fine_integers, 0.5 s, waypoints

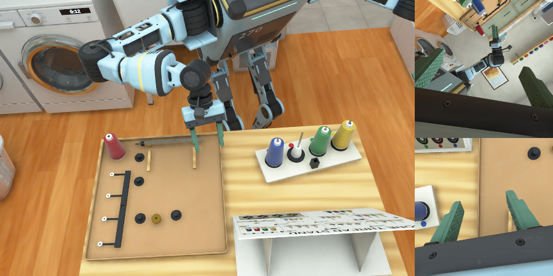R 455 -390 180, 49 -11 -86, -20 -98 1, 62. L 616 184 317, -27 -89 -38, 50 -46 73, 110. Base. Camera 954 -587 1008, -52 20 -83, 44 89 -6
45547,-38982,17965,29581,-2986,7966,6191,61634,18366,31716,19757,3617,-6208,11000,0,0,0

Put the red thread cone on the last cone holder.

33072,-54391,18052,29627,-2994,7863,6191,61600,18365,31698,19758,3618,-6209,11000,-9,23,-2
